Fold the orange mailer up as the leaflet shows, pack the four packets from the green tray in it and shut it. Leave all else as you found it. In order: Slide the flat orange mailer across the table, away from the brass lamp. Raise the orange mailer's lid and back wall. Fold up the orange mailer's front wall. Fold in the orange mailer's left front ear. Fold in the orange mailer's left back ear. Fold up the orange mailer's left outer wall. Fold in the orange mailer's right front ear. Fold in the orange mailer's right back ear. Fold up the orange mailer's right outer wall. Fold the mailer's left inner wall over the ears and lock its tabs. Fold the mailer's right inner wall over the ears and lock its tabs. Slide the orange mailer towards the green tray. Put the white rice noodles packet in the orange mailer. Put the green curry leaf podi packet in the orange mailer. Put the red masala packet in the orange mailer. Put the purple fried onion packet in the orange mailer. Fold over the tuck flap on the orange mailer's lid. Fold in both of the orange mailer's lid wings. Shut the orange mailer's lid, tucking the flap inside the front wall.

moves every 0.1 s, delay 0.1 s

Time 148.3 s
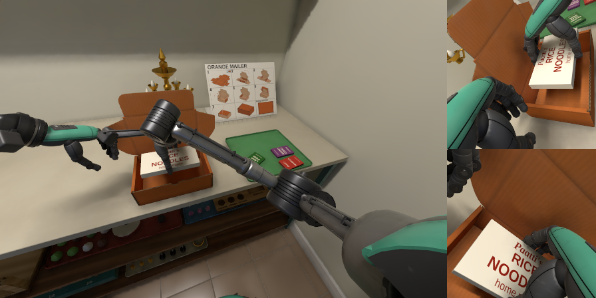C541 R459589338501600500467501595085t515500625i521601626m504600626r487600622l472604603e543579302 L419583327514599503445511417031t515476624i521430625m504430625r488429622l472427609e400584238 E481533

hold
hold
R499517502
R498533504
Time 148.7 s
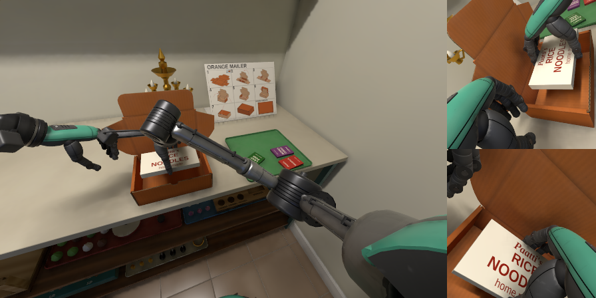C541 R459592338500600500467500595085t515500625i521601626m504600626r487600622l472604603e544580302 L419583327514599503445511417031t515476624i521430625m504430625r488429622l472427609e400584238 E481533

R500541503
R500538500
R500532499
R500522499t498520500i501493502m501494500r500497500l500499500
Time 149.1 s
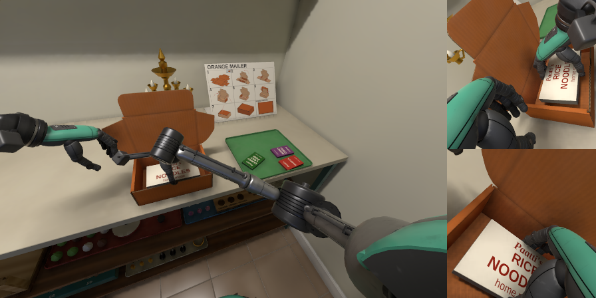C541 R459609339500600500468500595085t515500625i521601626m504600626r487600622l472604603e547586297 L419583327514599503445511417031t515476624i521430625m504430625r488429622l472427609e400584238 E481533

R501512500
R501503500
hold
Rt501519500i499491502r500495501l501493504
hold
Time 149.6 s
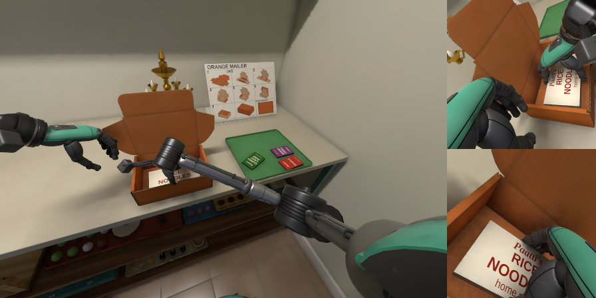C541 R459611339500600500468500595085t514500624i522602625m504600625r487600621l472603603e547587296 L419583327514599503445511417031t515476624i521430625m504430625r488429622l472427609e400584238 E481533

R500501500l500502499
R500502500l500501500
hold
Rt500520500l500502499
